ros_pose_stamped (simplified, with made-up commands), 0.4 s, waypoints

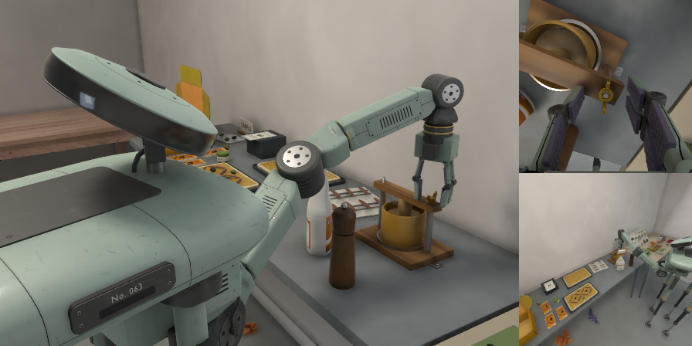R 826 -116 175, 0 0 -100, 11 -99 0, 54. Base. Camera -223 -600 621, 66 67 -33, 70 -71 -3
pose: {position: {x: 0.8255, y: -0.1160, z: 0.1749}, orientation: {x: -0.998, y: -0.057, z: -0.001, w: 0.001}}
gripper: {position: 0.0535}
base: {forward: 0.0000, left: 0.0000, turn_left: 0.000}

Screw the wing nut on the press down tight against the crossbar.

pose: {position: {x: 0.8250, y: -0.1166, z: 0.1757}, orientation: {x: -0.873, y: -0.488, z: -0.001, w: -0.002}}
base: {forward: 0.0000, left: -0.0002, turn_left: 0.000}
